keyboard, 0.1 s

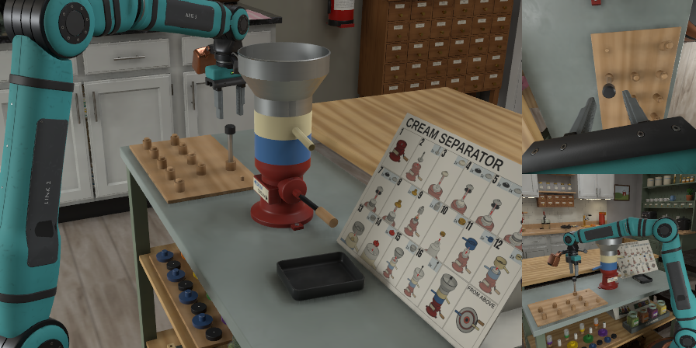R -80 479 1584, 0 100 0, -85 0 -53, 48. Base. Camera 646, 0 38 93, 100 0 0

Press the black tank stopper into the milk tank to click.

> f11
